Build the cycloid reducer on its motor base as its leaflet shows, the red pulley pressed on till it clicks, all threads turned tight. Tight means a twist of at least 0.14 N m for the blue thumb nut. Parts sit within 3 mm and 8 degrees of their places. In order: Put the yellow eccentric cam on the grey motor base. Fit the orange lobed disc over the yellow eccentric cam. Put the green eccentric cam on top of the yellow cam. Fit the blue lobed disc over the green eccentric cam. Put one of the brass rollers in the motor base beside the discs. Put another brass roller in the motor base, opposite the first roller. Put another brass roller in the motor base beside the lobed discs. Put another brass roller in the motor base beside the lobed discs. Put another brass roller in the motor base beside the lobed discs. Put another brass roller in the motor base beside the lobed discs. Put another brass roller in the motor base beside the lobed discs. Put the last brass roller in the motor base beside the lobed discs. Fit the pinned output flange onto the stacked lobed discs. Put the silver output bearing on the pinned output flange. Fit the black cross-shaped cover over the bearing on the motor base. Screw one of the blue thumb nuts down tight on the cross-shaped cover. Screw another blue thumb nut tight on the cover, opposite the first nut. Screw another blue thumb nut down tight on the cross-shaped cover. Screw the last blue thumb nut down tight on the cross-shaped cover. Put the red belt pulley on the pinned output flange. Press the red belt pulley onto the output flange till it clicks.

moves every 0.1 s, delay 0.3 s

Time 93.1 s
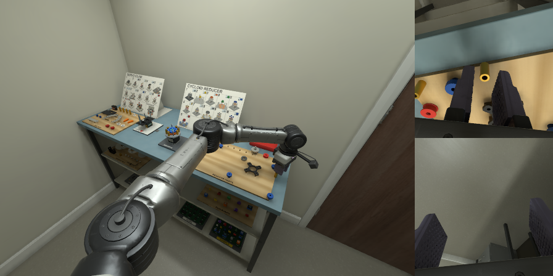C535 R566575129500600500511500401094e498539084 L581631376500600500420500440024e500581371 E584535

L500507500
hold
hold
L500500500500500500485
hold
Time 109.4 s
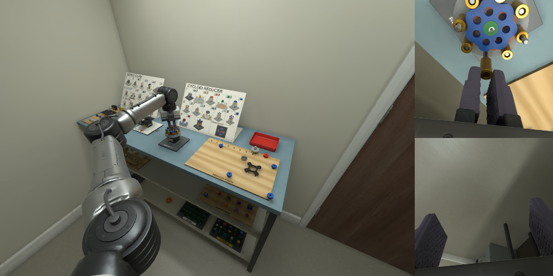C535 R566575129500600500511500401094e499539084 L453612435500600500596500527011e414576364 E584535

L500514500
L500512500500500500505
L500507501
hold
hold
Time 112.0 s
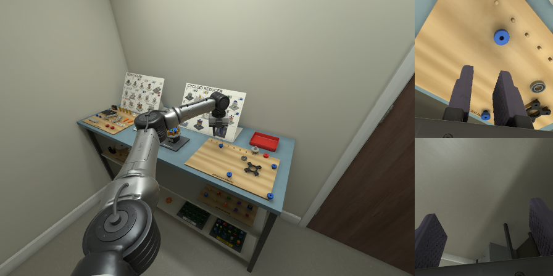C535 R566575129500600500511500401094e499539084 L517616426499600500600501501026e452576377 E584535

L560505491501507500500
L556511492501506500500e556500489
L549517493500505499500
L531521496500503499500
L514522499501502500500
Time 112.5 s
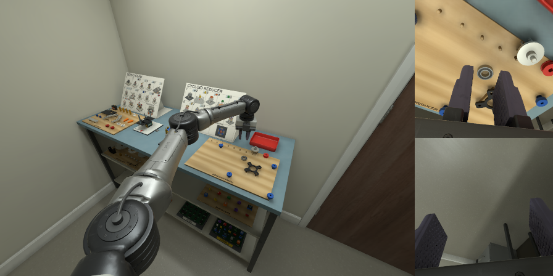C535 R566575129500600500511500401094e499539084 L554619421500600500599500485026e489577375 E584535

L503514501
hold
hold
hold
L501508503
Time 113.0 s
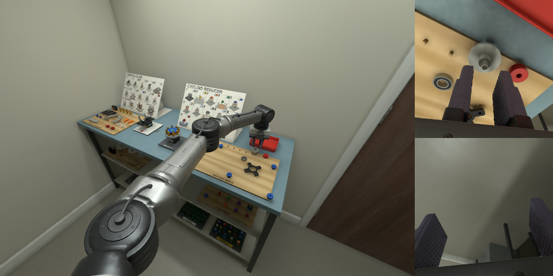C535 R566575129500600500511500401094e499540084 L565629419500600500598500481026e499580372 E584535

L501516506
L501518504
L500515502
L500509501
hold
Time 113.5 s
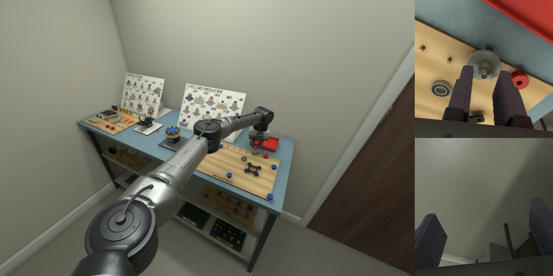C535 R566575129500600500511500401094e499540084 L566633421500600500598500481026e501582371 E584535

hold
L500499500500500500484
hold
hold
hold
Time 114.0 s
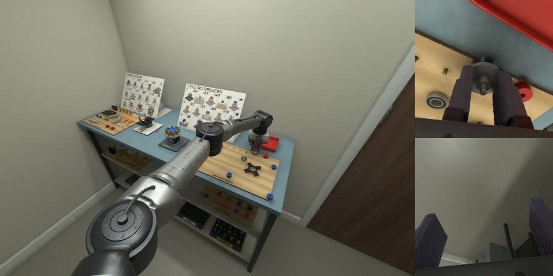C535 R566575129500600500511500401094e499540084 L566637421500600500598500481026e502584370 E584535

hold
hold
hold
L500500500500500500496
L500500500500500500504
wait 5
L499488500500499500500
L497476500
L486467504500497500500
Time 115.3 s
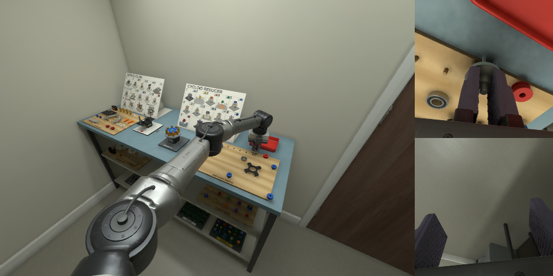C535 R566575129500600500511500401094e499540084 L566637421500600500598500481013e502583370 E584535

L471465507500495500500
L455472510500494500500
L445482512499493500500
L441488513499492500500
L441491513499491500500
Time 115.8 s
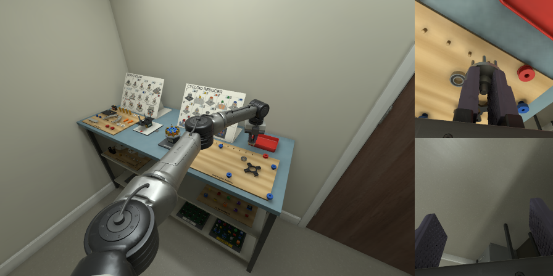C535 R566575129500600500511500401094e499540084 L557622423500600501599500486013e493579374 E584535

L441492513500490500500
L440492513500490500500e452500500
Re501502501 L440493513499490500500e456504497
L440492513499489501500
L441492513500489500500
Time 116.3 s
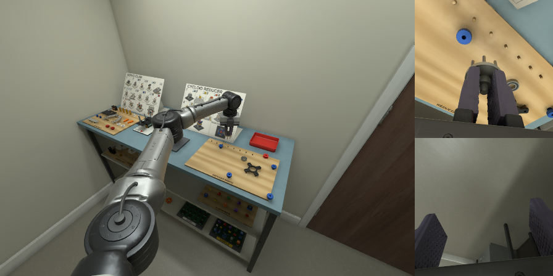C535 R566575129500600500511500401094e499540084 L521616431501600501600499505013e459576378 E584535

L440492513500490501500
L440492513500490501500
L441492513500490500500
L442492513500491500500
L441492513500492500500e477501492
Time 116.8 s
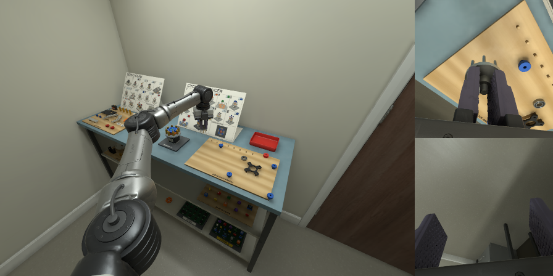C535 R566575129500600500511500401094e499540084 L488610438500600500597500525013e438576374 E584535

L442493513500493500500e482502493
L447496512500494501500
L461502508500496501500
L476507505
L489506502501499500500
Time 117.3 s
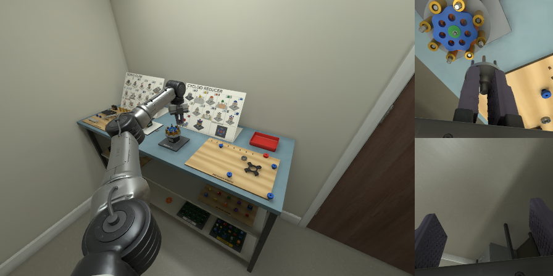C535 R566575129500600500511500401094e499540084 L460607444501600500593499538013e428577371 E584535

hold
hold
L501499501
hold
L500501500
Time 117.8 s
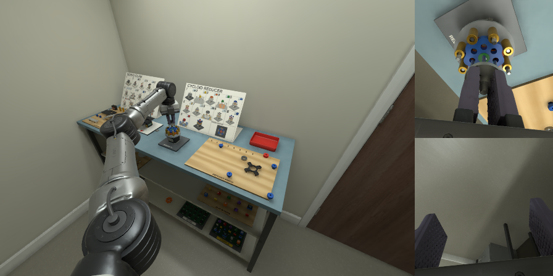C535 R566575129500600500511500401094e499540084 L450609446500600500591500541013e425577369 E584535

L500508500500499500500
L500514501
L500516500
L500515500
L500512500
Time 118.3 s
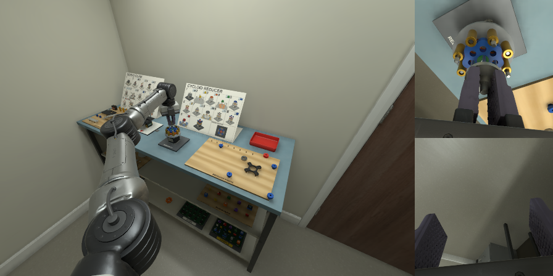C535 R566575129500600500511500401094e499540084 L450612446500600500591500542013e425578369 E584535

L500509500
hold
hold
L500500500
hold
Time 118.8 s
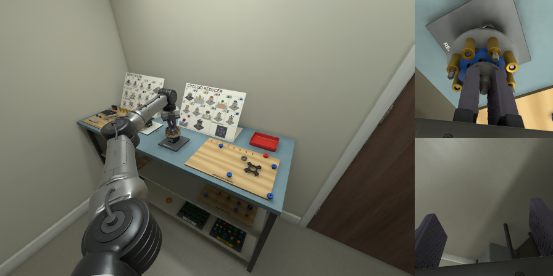C535 R566575129500600500511500401094e499540084 L450618446500600500591500542013e424579369 E584535

hold
L500502500
L499504500500500500510
L500503500500500500506
L500501500
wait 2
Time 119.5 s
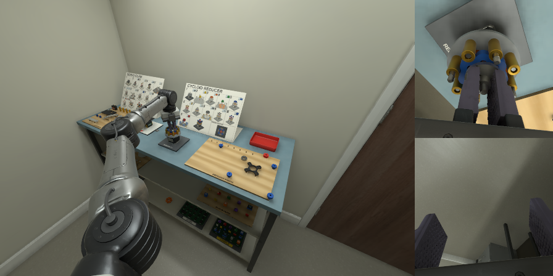C535 R566575129500600500511500401094e499540084 L450619446500600500591500542018e424580369 E584535

hold
hold
hold
L500491500
L502483499
L511484496500501500500
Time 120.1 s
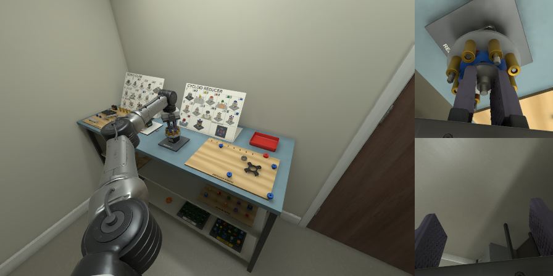C535 R566575129500600500511500401094e499540084 L450619446500600500591500542019e424580369 E584535

L522490491500504500523
L536497485499507500500
L547502481499510500500
L553504480500512500500
L554505479500514500500
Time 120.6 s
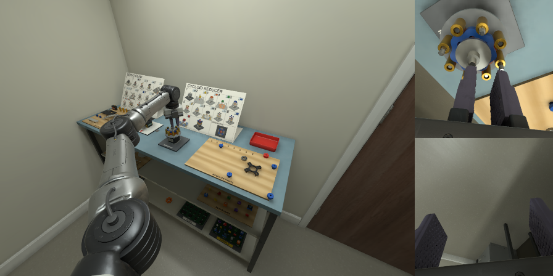C535 R566575129500600500511500401094e499540084 L457613443500600500593500538019e424578369 E584535

L554506478500515500500e517503507
L554506478500516500500e520502508
L554506479500517500500e523500508
L554506479499517500500e526498508
L554506479499517499500e529498508
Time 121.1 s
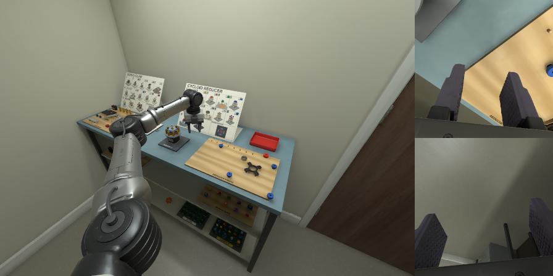C535 R566575129500600500511500401094e499540084 L489615430500600500599500510042e432579372 E584535

L554506479500517499500
L554506478500517500500
L554506478500516500500
L554506479500515500500
L553507479500514500500
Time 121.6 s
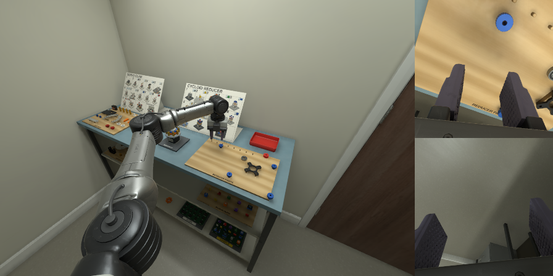C535 R566575129500600500511500401094e499540084 L516619420500600500598500481042e445578376 E584535

L549514481500512499500
L541520484500510499500
L525522490500506500500
L512520495500504500500
L503512499
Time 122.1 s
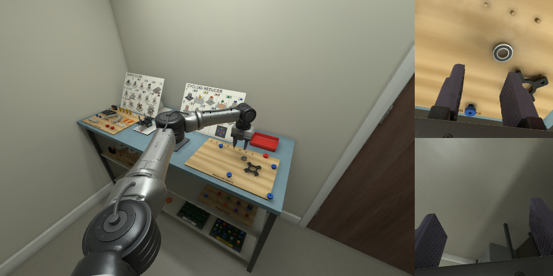C535 R566575129500600500511500401094e499540084 L544624409500600500590500456042e466577378 E584535

hold
hold
hold
L500511502
L501522504
L501525503
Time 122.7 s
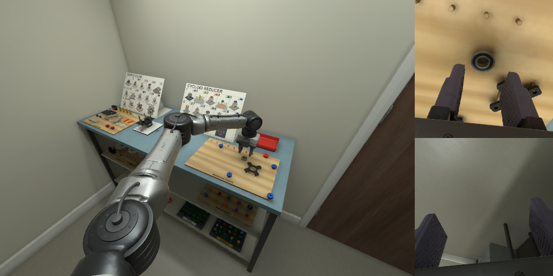C535 R566575129500600500511500401094e499540084 L549631407500600500587500452042e473578378 E584535

L501521502
L500512501
L499504501
hold
L500500500500500500484
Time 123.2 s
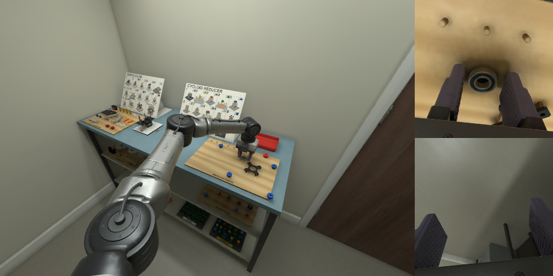C535 R566575129500600500511500401094e499540084 L549641408500600500587500452042e475579378 E584535

hold
hold
hold
hold
hold
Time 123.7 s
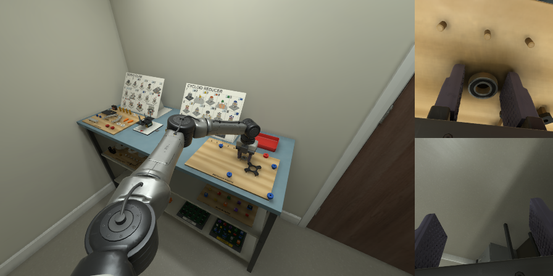C535 R566575129500600500511500401094e499540084 L549642408500600500587500452042e475580378 E584535

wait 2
L499488501500499500495
L496475502500498500500
L484467507500495500500
L469466512500492500500
L455473517500490500500
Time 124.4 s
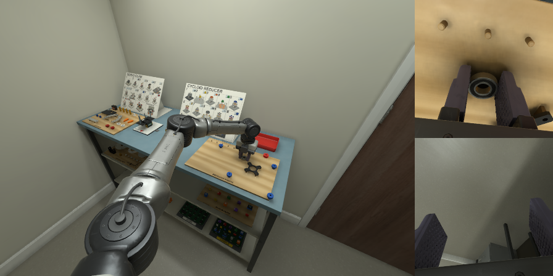C535 R566575129500600500511500401094e499540084 L549640408500600500588500452030e475579378 E584535

L447483520500488500500
L444488522499486500500e458502497
Re500502500 L444489522499485500500e461504495
L444489522500484501500e463503493
L444490522500484501500e467502492
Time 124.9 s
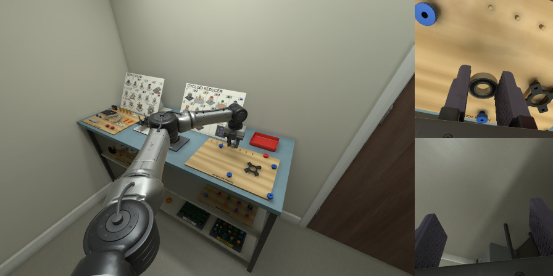C535 R566575129500600500511500401094e499540084 L527624417500600500595500469030e453577377 E584535

L443491522500484500500e468503492
L443490522500484500500e471503491
L443490522500484501500
L444489523500484500500
L443490523500485500500
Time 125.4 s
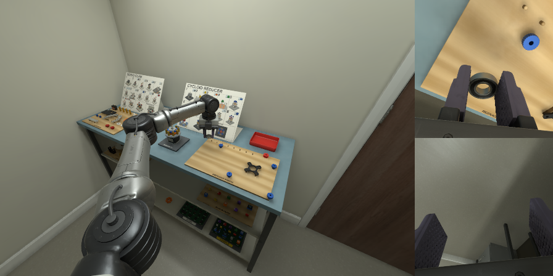C535 R566574129500600500511500401094e499540084 L499619428501600500600499496030e438578374 E584535

L443490522501487501500
L445491521501488501500
L450494520500490500500
L462500516500493500500
L476506510
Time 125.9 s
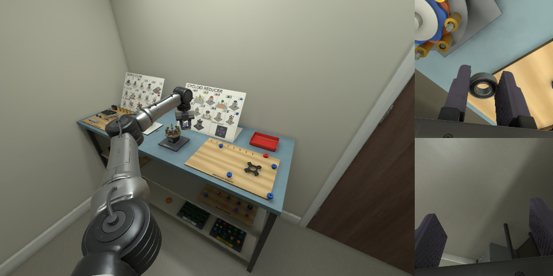C535 R566575129500600500511500401094e499540084 L468613440500600500597500525030e427578370 E584535

L489506504501499501500
hold
hold
hold
L501501501495500498500
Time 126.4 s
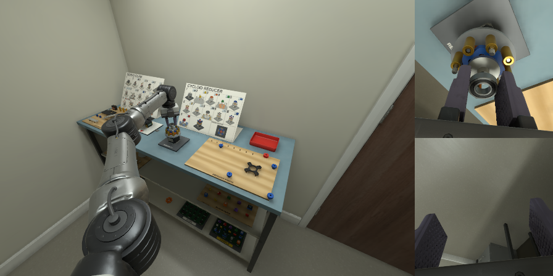C535 R566575129500600500511500401094e499540084 L450613447500600500594500535030e425577369 E584535

L501504501491500497500
L501505502493500498500
L500506501496500499500
L499506500
L499504500
